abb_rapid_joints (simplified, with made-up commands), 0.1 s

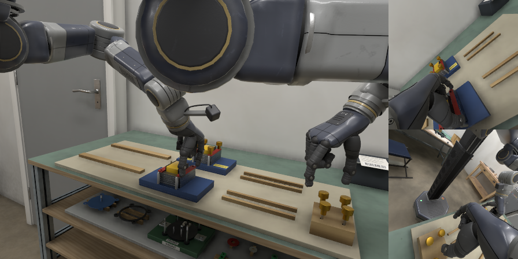R joints 69 90 -94 76 122 -105 -119, 382 -360 130, 0 0 -100, -65 76 0, 46, tips 15 5 124, 15 88 125, 6 44 74, -10 40 66, -22 39 59. L joints 1 95 -111 107 54 -83 113, 402 -41 78, 0 3 -100, -100 0 0, 46, tips 15 -5 125, 15 -89 126, 6 -43 74, -10 -41 66, -22 -40 59. Torso joints 561. Base. Camera -157 -336 329, 86 45 -23, 47 -88 4
T_ROB_R: MoveAbsJ [68.6,89.5,-94.2,76.5,122.4,-105.3,-119.2], v10, fine, tool0;
T_ROB_R: g_MoveTo 45.6;
T_ROB_R: Set_thumb [15.3,5.4,124.2];
T_ROB_R: Set_index [14.9,88.3,125.3];
T_ROB_R: Set_middle [6.1,43.7,74.0];
T_ROB_R: Set_ring [-9.7,40.4,65.6];
T_ROB_R: Set_little [-21.6,39.2,59.3];
T_ROB_L: MoveAbsJ [0.9,95.2,-110.7,106.6,53.9,-82.9,113.5], v10, fine, tool0;
T_ROB_L: g_MoveTo 46.5;
T_ROB_L: Set_thumb [15.2,-4.9,124.5];
T_ROB_L: Set_index [15.0,-89.4,125.5];
T_ROB_L: Set_middle [6.4,-43.3,74.0];
T_ROB_L: Set_ring [-9.8,-40.5,66.2];
T_ROB_L: Set_little [-21.7,-39.5,58.8];
Set_torso [560.8];
Set_base [0.0,0.0,0.0];

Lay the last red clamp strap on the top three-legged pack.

T_ROB_R: g_MoveTo 45.1;
T_ROB_R: Set_thumb [15.3,5.5,124.2];
T_ROB_R: Set_index [14.9,88.5,125.3];
T_ROB_R: Set_middle [6.6,43.8,74.6];
T_ROB_R: Set_ring [-9.8,40.5,65.5];
T_ROB_R: Set_little [-20.9,39.3,59.5];
T_ROB_L: MoveAbsJ [0.8,95.3,-110.5,106.6,54.1,-83.1,113.3], v10, fine, tool0;
T_ROB_L: g_MoveTo 26.7;
T_ROB_L: Set_thumb [15.3,-16.9,124.5];
T_ROB_L: Set_index [15.0,-78.4,125.5];
T_ROB_L: Set_middle [6.4,-43.3,71.0];
T_ROB_L: Set_ring [-9.8,-40.5,63.2];
T_ROB_L: Set_little [-20.7,-39.5,55.8];
Set_base [0.0,0.2,0.0];
